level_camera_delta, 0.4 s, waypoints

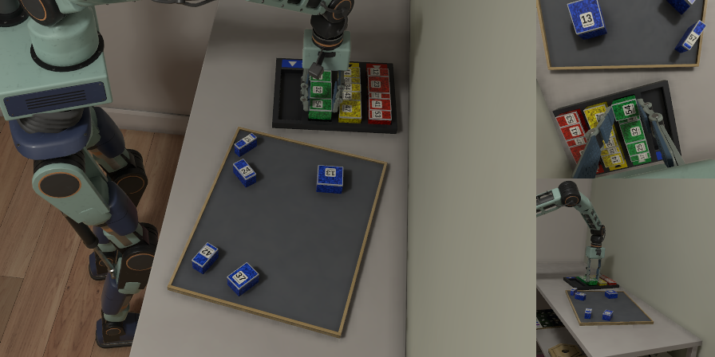R 137 1223 1173, 0 100 0, -100 0 5, 49. Base. Camera 1288, 1 79 62, 100 -2 0

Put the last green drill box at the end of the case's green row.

R500520501500500500494 B500500500
